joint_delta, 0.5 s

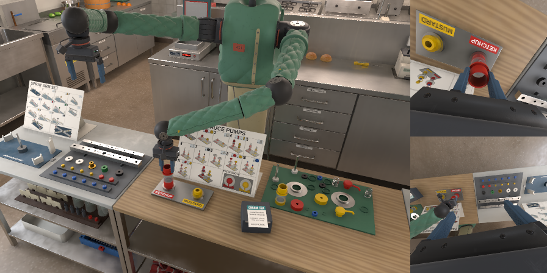R joints 107 56 -93 79 97 -103 24, 862 -517 585, 0 0 -100, 0 -100 0, 110. L joints 82 -2 -107 71 87 -71 75, 777 -264 127, 0 0 -100, 0 -100 0, 39. Torso joints 776. Base. Camera 1820 171 1044, -81 -20 -55, -24 97 0

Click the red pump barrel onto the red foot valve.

L497500499498499501499517
